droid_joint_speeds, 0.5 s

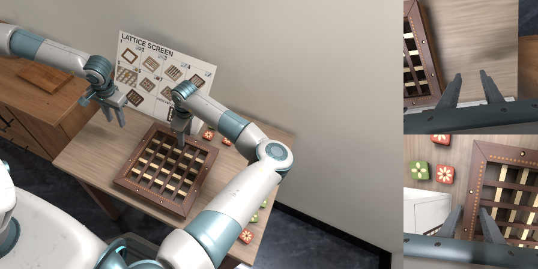R joints 79 22 -88 96 -101 89 -15, 599 -53 43, -1 0 -100, -100 1 1, 45. L joints 101 42 -111 119 -90 75 76, 520 200 98, 0 0 -100, 0 100 0, 45. Torso joints 703. Base. Camera 98 -303 940, 51 18 -84, 41 -91 5

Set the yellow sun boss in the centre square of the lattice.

[0.10, 0.18, 0.05, 0.02, 0.10, 0.05, -0.38, 0.59, 0.00, 0.00, 0.00, 0.00, 0.00, 0.00, 0.00, 0.65, 0.000, 0.000, 0.000, 0.000]
